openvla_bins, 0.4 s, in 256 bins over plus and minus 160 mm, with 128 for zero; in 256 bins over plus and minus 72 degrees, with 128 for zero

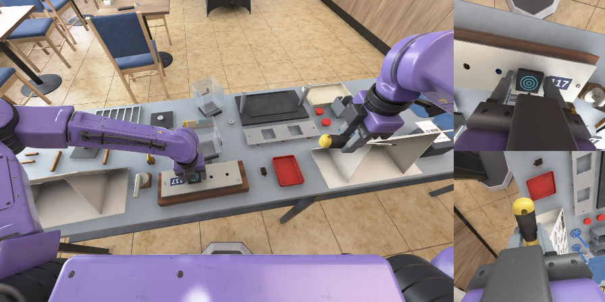R 300 -23 448, 1 54 84, -1 -84 54, 31. L -120 94 648, 0 54 84, -99 14 -9, 63. Base. Head 0 57. Camera 682, 0 -54 -84

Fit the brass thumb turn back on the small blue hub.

128 128 128 128 128 128 0 113 111 115 128 128 128 171 128 128 128 128 128
